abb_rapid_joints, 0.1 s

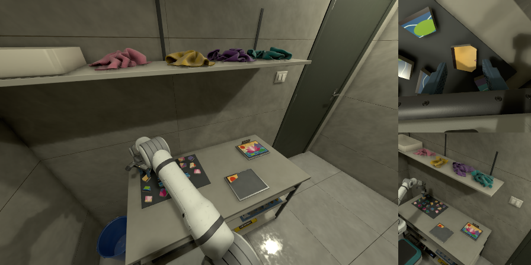R joints -19 65 63 0 52 66, 715 228 61, 0 0 -100, 73 69 0, 56. Torso joints 484. Base. Camera 6 116 824, 76 -32 -56, -39 -92 0
MoveAbsJ [-19.1,64.6,63.2,0.2,52.1,65.7], vmax, fine, tool0;
g_MoveTo 56.3;
Set_torso [484.0];
Set_base [0.0,0.0,0.0];

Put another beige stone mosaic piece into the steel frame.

MoveAbsJ [-19.1,64.6,63.3,0.2,52.0,65.6], vmax, fine, tool0;
Set_base [0.1,0.0,0.0];
